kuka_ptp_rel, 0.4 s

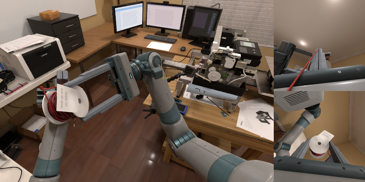R joints 41 9 -14 116 -61 86 -93, 415 22 512, -49 87 2, 39 19 90, 73. L joints 32 0 -19 93 -15 82 -12, 482 49 544, -49 -29 82, -7 95 29, 0. Torso joints 751. Head -18 39. Camera 137 -27 747, 73 -25 -63, -32 -95 0

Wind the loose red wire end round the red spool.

R: PTP_REL {A1 7.04, A2 -1.39, A3 -1.99, A4 1.26, A5 -5.62, A6 6.13, A7 -15.12}
R: GRIP(63.6)
L: PTP_REL {A1 -1.13, A2 -1.15, A3 -3.37, A4 -0.86, A5 8.32, A6 0.83, A7 9.61}
L: GRIP(0.0)
